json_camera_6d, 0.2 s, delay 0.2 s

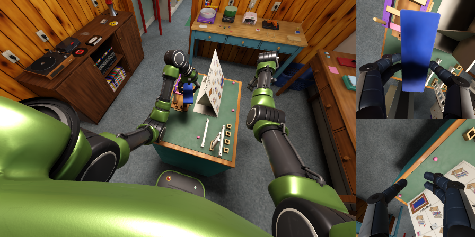R 503 -212 830, 1 50 86, -84 48 -27, 34, tips 0 -26 146, 12 25 147, -12 25 147. L 61 -169 755, 3 43 90, 100 2 -4, 53, tips 0 35 145, 12 -35 146, -12 -35 146. Base. Camera 835, 0 -49 -87
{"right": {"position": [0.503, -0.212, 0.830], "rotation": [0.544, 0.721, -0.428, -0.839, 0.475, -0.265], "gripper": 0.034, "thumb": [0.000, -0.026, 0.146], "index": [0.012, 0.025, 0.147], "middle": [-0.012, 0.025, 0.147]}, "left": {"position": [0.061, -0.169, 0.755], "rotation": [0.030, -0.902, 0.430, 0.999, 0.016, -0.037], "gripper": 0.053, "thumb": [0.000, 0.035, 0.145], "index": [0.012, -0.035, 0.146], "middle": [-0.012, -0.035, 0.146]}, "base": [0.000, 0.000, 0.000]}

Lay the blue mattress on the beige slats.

{"right": {"position": [0.503, -0.212, 0.830], "rotation": [0.544, 0.721, -0.429, -0.839, 0.475, -0.266], "gripper": 0.035, "thumb": [0.000, -0.026, 0.146], "index": [0.012, 0.025, 0.147], "middle": [-0.012, 0.025, 0.147]}, "left": {"position": [0.052, -0.280, 0.802], "rotation": [0.190, -0.889, 0.416, 0.981, 0.185, -0.055], "gripper": 0.039, "thumb": [0.000, 0.026, 0.143], "index": [0.012, -0.028, 0.145], "middle": [-0.012, -0.028, 0.145]}, "base": [0.000, 0.000, 0.000]}
